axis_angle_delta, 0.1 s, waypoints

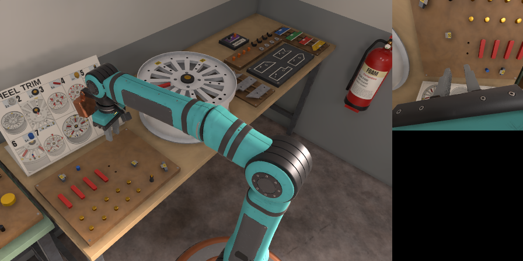R 595 101 143, 1 -1 -100, -36 93 -1, 28. Base. Camera -105 459 919, 48 -53 -70, -69 -72 8

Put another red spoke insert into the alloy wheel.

position: -1.8 5.7 -4.6; rotation: 0.04 0.03 -1.00 11.0
base: 0.1 -0.1 0.0
